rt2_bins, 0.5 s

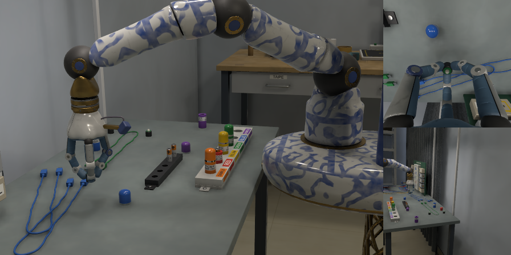R 580 314 80, 1 -1 -100, 50 87 0, 16, tips 0 -16 145, 14 8 145, -13 8 146. Base. Camera 61 1266 489, 27 -92 -28, -96 -28 -2

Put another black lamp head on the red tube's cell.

0 76 62 149 128 128 128 254 128 128 128 128 128 128 128 128 128 128 128 128
